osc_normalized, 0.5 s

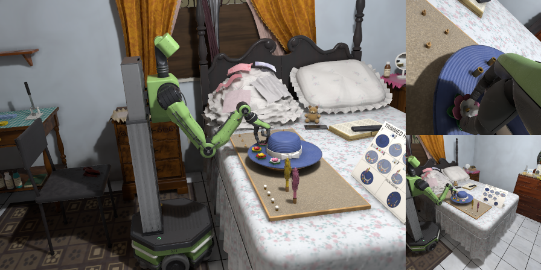R 551 -160 109, 0 -4 -100, 100 5 0, 18, tips 15 23 124, 15 69 125, 7 44 67, -10 41 59. Base. Camera 60 -1944 872, 9 93 -36, 99 -12 -7

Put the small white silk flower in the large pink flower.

[-0.118, -0.091, 0.206, -0.032, -0.096, -0.049, 0.58, 0.000, 0.000, 0.000, 0.001, 0.009, -0.001, 0.000, 0.000, 0.017, 0.000, -0.004, 0.019, 0.000, 0.000, 0.000]
